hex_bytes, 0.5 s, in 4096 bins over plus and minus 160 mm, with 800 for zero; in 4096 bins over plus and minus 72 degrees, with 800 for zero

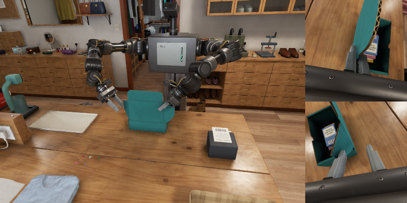R -197 490 888, 64 71 -29, -40 0 -92, 44. L 25 477 843, -68 71 15, 19 -3 98, 3. Base. Camera 638, -2 46 89, 100 3 0

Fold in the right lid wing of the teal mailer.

90176B9008E6801719A5C8008008008038057FBFFC800800800
